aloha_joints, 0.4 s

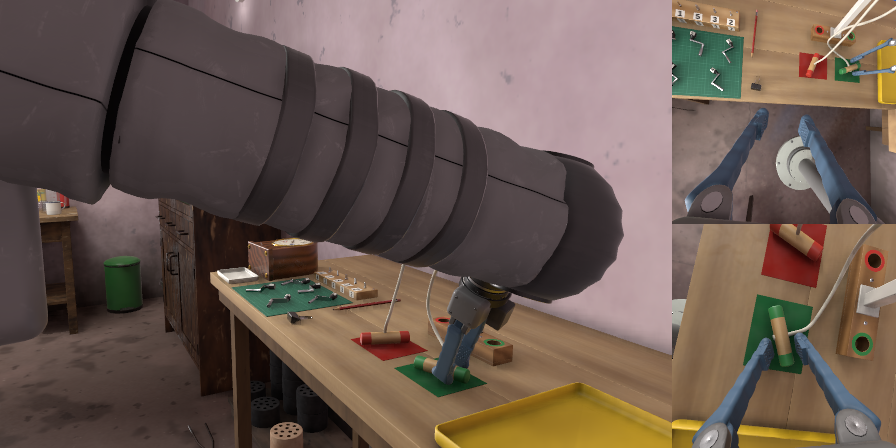R joints 71 22 -84 65 -109 71 96, 661 -45 25, 11 43 -90, 97 15 19, 33. L joints 118 77 -112 124 -112 75 -168, 501 314 247, 42 -23 -88, -29 -95 11, 47. Camera 49 -542 358, 61 78 -14, 79 -61 0
[2.060, 1.338, -1.963, 2.165, -1.953, 1.305, -2.937, 0.38, 1.241, 0.389, -1.461, 1.131, -1.902, 1.239, 1.683, 0.27]

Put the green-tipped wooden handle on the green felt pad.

[2.060, 1.338, -1.963, 2.166, -1.953, 1.306, -2.936, 0.38, 1.257, 0.413, -1.460, 1.166, -1.902, 1.255, 1.692, 0.30]
